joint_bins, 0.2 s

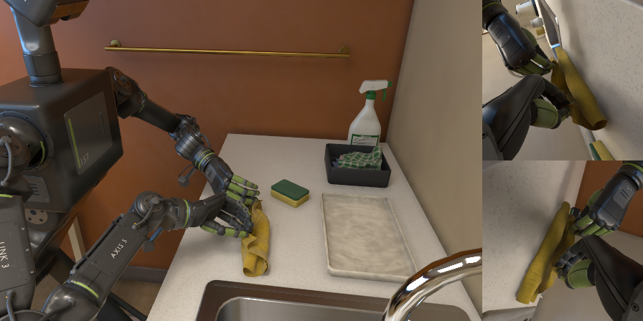R joints 44 47 -70 134 2 -53 -13, 458 -67 973, 89 -8 -45, 10 100 1, 0, tips 13 45 122, 21 56 126, 4 53 124, -12 50 122, -27 51 109. L joints 33 43 -58 133 6 -52 -24, 459 67 973, 89 8 -44, -9 100 -1, 0, tips 17 -43 123, 22 -58 126, 4 -57 125, -12 -52 121, -27 -54 109. Torso joints 441. Base. Camera 538 -699 1483, -12 88 -46, 99 14 0

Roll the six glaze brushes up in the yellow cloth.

121 128 127 130 117 127 129 0 128 128 128 128 128 128 128 128 128 128 128 128 128 128 128 122 128 127 129 119 130 129 0 128 128 128 128 128 128 128 128 128 128 128 128 128 128 128 128 128 128 128
